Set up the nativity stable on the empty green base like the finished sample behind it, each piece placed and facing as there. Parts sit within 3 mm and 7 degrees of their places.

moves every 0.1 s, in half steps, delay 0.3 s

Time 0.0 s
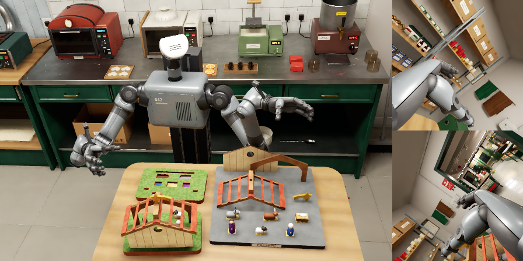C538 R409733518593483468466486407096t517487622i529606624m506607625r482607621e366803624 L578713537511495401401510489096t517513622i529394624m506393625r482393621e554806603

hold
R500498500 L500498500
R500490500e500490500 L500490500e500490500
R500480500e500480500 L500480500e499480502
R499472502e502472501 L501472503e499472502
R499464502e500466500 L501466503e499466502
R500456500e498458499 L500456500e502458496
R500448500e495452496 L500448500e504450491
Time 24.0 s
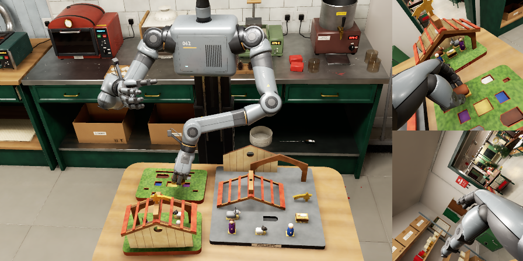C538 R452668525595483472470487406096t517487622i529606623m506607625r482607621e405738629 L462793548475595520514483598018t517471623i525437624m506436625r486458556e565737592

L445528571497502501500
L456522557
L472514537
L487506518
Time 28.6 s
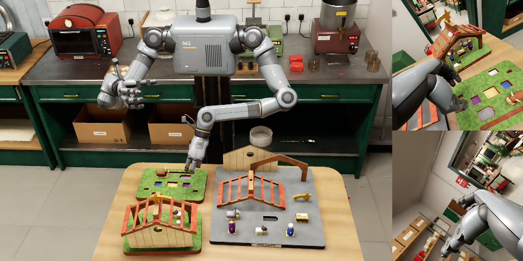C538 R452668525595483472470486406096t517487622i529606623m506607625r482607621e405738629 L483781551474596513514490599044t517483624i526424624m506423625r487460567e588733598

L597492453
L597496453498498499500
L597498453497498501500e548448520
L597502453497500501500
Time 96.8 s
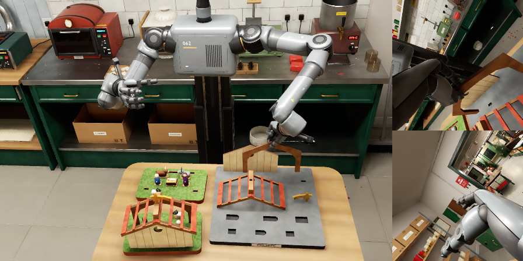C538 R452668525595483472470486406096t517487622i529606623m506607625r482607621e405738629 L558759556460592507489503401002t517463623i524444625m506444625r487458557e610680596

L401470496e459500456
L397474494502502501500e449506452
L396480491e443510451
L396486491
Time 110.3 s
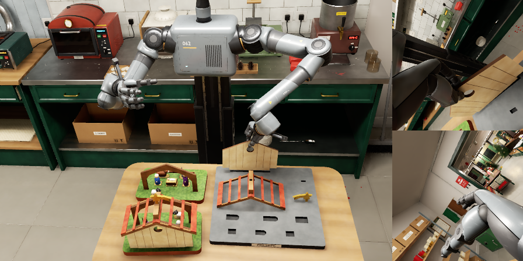C538 R452668525595483472470487406096t517487622i529606623m506607625r482607621e405738629 L544773573460591507490503401002t517463623i524445625m506445624r487459558e611683597

L418480528502502501500e476506471
L401486533e469512461
L394492534501502503500e457520456
L393498530501502503500e449526452
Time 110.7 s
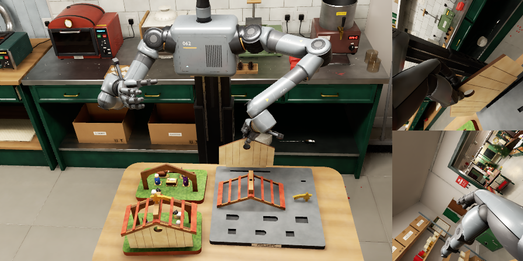C538 R452668525595483472470486406096t517487622i529606623m506607625r482607621e405738629 L538770575460591508489504401002t517463623i524445625m506445624r487458557e610683595

L394498524501502503500e441528451
L392498514501502503500e431530450
L391496507501502503500e421532452
L389498497501502503500e415530456
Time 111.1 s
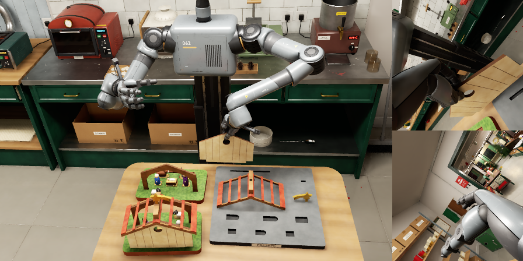C538 R452668525595483472470487406096t517487622i529606623m506607625r482607621e405738629 L513768583459591509487505401002t517463623i524445625m506445624r487458557e598689583

L389498488501502503500e410524460
L393498479501502503500e405520467
L396500476501502503500e405522476
L402504474e406524485
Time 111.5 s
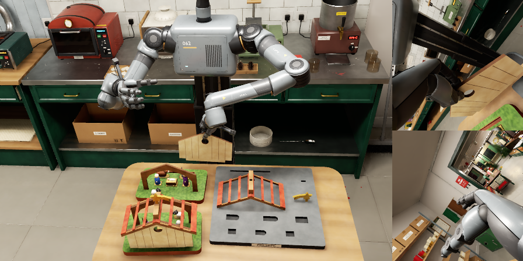C538 R452668525595483472470487406096t517487622i529606623m506607625r482607621e405738629 L492768584458590511486506401002t517463623i524445625m506445624r487458557e584694576

L412510477501502503500e411522492
L438518482
L463522489
L486516496
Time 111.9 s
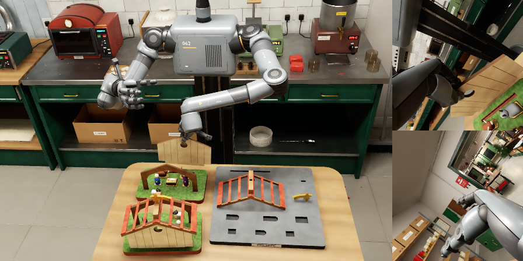C538 R452668525595483472470487406096t517487622i529606623m506607625r482607621e405738629 L467768579458590513484507402002t517463623i524445625m506445624r487458557e558700570

hold
hold
hold
L499508497
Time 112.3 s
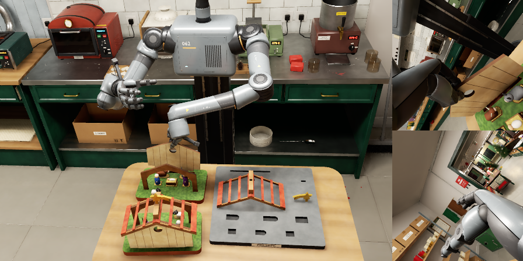C538 R452668525595483472470487406096t517487622i529606623m506607625r482607621e405738629 L459772578457589514483507402002t517463623i524445625m506445624r487458557e552702570

L497518496
L499520497
L501516498
L502510501
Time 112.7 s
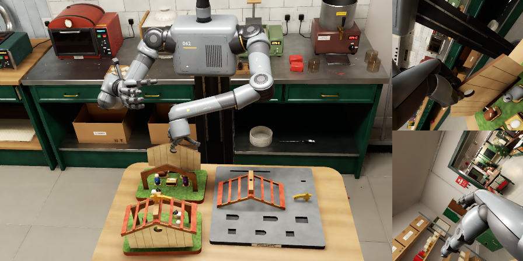C538 R452668525595483472470486406096t517487622i529606623m506607625r482607621e405738629 L460773577457589514483507402002t517463623i524445625m506445624r487458557e552703570

hold
hold
Lt505474489i499517492r500499499
hold
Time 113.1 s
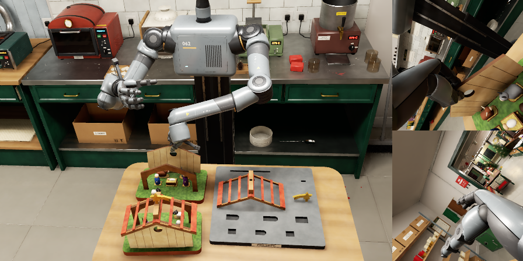C538 R452668525595483472470487406096t517487622i529606623m506607625r482607621e405738629 L459777577457589514483507402002t517463623i524445625m506445624r487458557e551705571

L503500499
L506504501
L504506502
L497504501499500497500
L493504501498500495500
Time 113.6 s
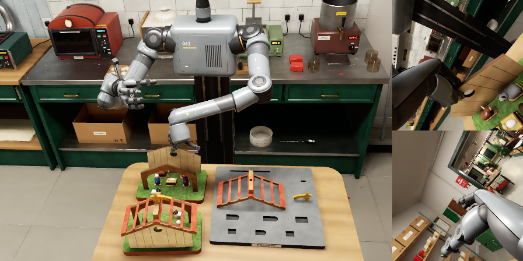C538 R452668525595483472470487406096t517487622i529606623m506607625r482607621e405738629 L460777577457589514483507402002t517464623i524446625m506445624r486457556e552705571

L492506503499500493500
L490508502499500493500
L493508501499500493500
L496504500
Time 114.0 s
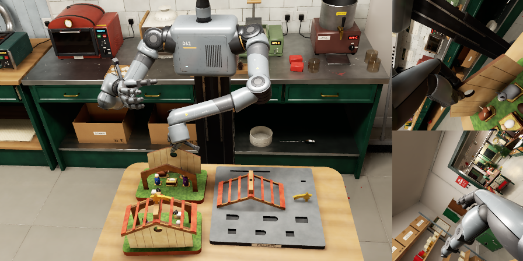C538 R452668525595483472470487406096t517487622i529606623m506607625r482607621e405738629 L459778577459590513483507402002t517464623i524446625m506445624r486457556e550705571

hold
L502500501
hold
Lt503480492i499512495m500509495
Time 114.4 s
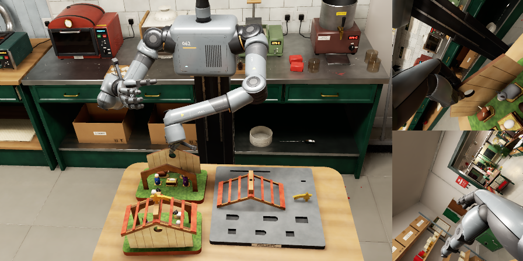C538 R452668525595483472470487406096t517487622i529606623m506607625r482607621e405738629 L457779577463592513484507402002t517464623i524446625m506445624r486457556e547705571

Lt501493498i500504498m500503498
Lt500501500i500499500m500499500
Lt500501500i500499500m500499500
Lt500502500i500499500m500498500
Lt500502500i500498500m500498500
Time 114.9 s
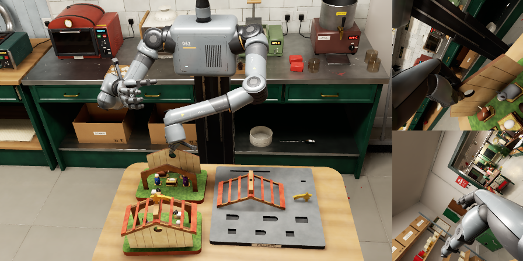C538 R452668525595483472470487406096t517487622i529606623m506607625r482607621e405738629 L458779577462592512484507402004t517465623i524444625m506444624r486457556e547705571

Lt500505500i501492500m500494500r500501502
L500500500t500507500i501490500m500492500r500501505
Lt500505500i501493500m500493500r500501505
Lt500502500r500501505
Lr500501505
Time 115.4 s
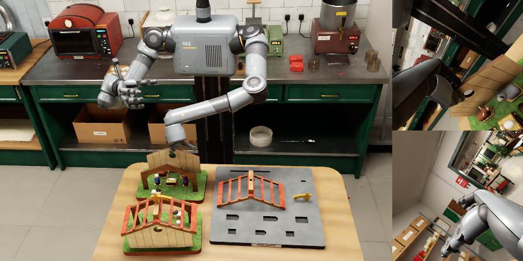C538 R452668525595483472470487406096t517487622i529606623m506607625r482607621e405738629 L458780577462592512484507402013t517469624i525439625m506440624r487458557e547705571

Lr500501504
L500498500r500501503e495492497
L500484500
L505466498500496500500t500502500i500497500m500497500r500500501
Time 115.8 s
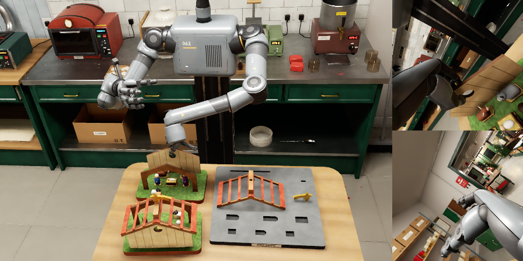C538 R452668525595483472470487406096t517487622i529606623m506607625r482607621e405738628 L458780577462592512484507402022t517473624i525434625m506434624r487459563e547705571

L521450492500488500500t500505500i501495500m500495500
L539440483500478500500m500495500
L555454477502472501500e585468498
L563474474501466503500e592472505
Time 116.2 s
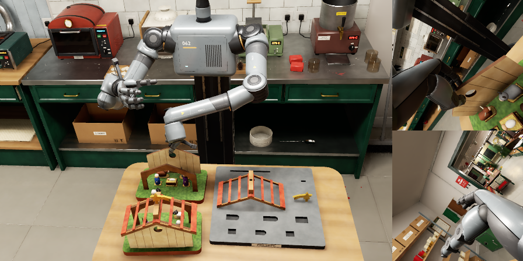C538 R452668525595483472470487406096t517487622i529606623m506607625r482607621e405738629 L458775577462592512486507401024t517473624i525433625m506433624r487460566e551701570

L566492471502464501500e591482514
L564502470504464502500e586490520
L562508471504464502500e583490525
L564510472502464501500
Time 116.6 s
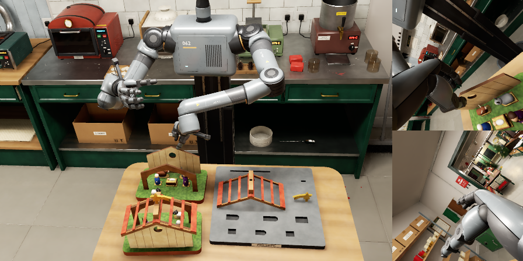C538 R452668525595483472470486406096t517487622i529606623m506607625r482607621e405738629 L468767572460591504505507400032t517477624i526429625m506429625r487460566e565696570

L564512472502464501500
L564512470501464503500
L564512470501464503500
L564512472502464501500e555480534
